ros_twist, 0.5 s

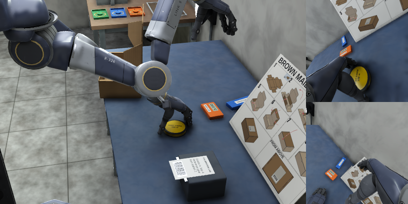R 602 -213 1183, 0 0 -100, 100 0 0, 96, tips 15 -12 123, 21 106 124, 4 106 125, -13 107 122, -28 103 103. L 508 -182 835, 0 0 -100, -100 -1 0, 96, tips 15 12 123, 21 -106 124, 4 -106 125, -12 -107 122, -28 -105 102. Base. Camera -36 -1085 1638, 38 74 -55, 89 -45 0

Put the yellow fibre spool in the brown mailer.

right_twist: {linear: {x: 0.000, y: 0.000, z: 0.000}, angular: {x: 0.00, y: 0.00, z: 0.00}}
right_gripper: {position: 0.096}
right_thumb: {thumb_x: 0.000, thumb_y: 0.000, thumb_z: 0.000}
right_index: {index_x: 0.000, index_y: 0.000, index_z: 0.000}
right_middle: {middle_x: 0.000, middle_y: 0.000, middle_z: 0.000}
right_ring: {ring_x: 0.000, ring_y: 0.000, ring_z: 0.000}
right_little: {little_x: 0.000, little_y: 0.000, little_z: 0.000}
left_twist: {linear: {x: 0.000, y: 0.000, z: 0.000}, angular: {x: 0.00, y: 0.00, z: 0.00}}
left_gripper: {position: 0.081}
left_thumb: {thumb_x: 0.000, thumb_y: -0.022, thumb_z: 0.002}
left_index: {index_x: 0.000, index_y: 0.032, index_z: 0.002}
left_middle: {middle_x: 0.000, middle_y: 0.022, middle_z: 0.000}
left_ring: {ring_x: -0.001, ring_y: 0.019, ring_z: 0.000}
left_little: {little_x: 0.000, little_y: 0.012, little_z: 0.007}
cmd_vel: {linear: {x: 0.000, y: 0.000}, angular: {z: 0.000}}
